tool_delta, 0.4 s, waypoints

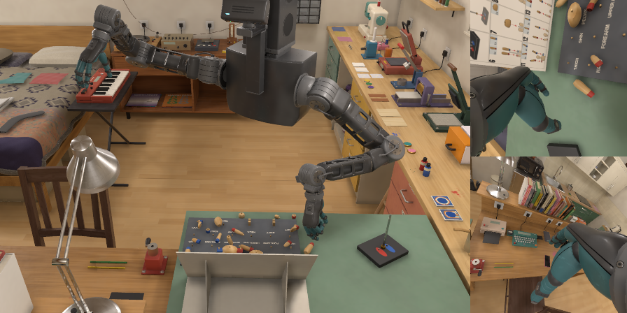R -491 577 1472, 0 100 0, -52 0 -85, 96, tips 15 -12 123, 21 106 124, 4 106 125, -13 107 122. L 307 1049 1210, 55 82 15, 51 -48 71, 38, tips 15 -11 124, 15 -84 125, 6 -43 74, -10 -40 66. Base. Camera 1186, 0 52 85, 100 0 0

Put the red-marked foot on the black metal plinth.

R500500500500500500500 L639519520532461497500t500500500i500500500m500500500r500500500 B500500500
